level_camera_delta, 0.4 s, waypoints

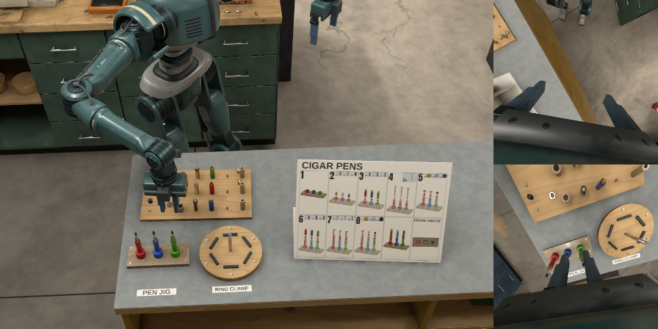R -231 1270 1007, 0 100 -2, 100 0 -6, 27. L 225 1066 1539, 0 100 0, 58 0 81, 110. Base. Camera 1441, -1 74 68, 100 1 0

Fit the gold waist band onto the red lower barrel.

R486555639501530500500 L500500500
